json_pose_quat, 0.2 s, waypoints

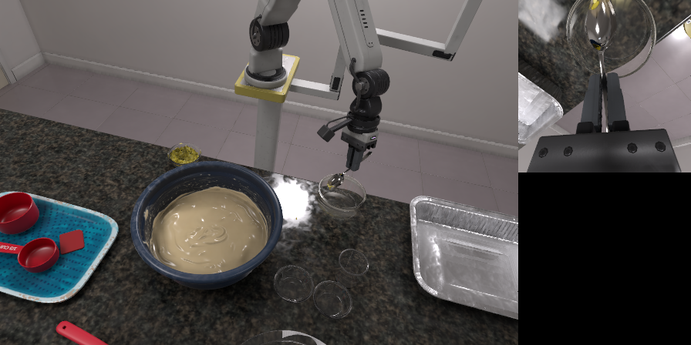R 445 295 126, 22 7 -97, -63 -75 -20, 5. Camera 1058 203 658, -69 -14 -71, -26 96 6
{"arm": {"position": [0.445, 0.295, 0.126], "rotation": [0.073, -0.930, 0.347, -0.091], "gripper": 0.005}}

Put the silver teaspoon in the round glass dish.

{"arm": {"position": [0.435, 0.305, 0.119], "rotation": [0.071, -0.933, 0.338, -0.095], "gripper": 0.000}}
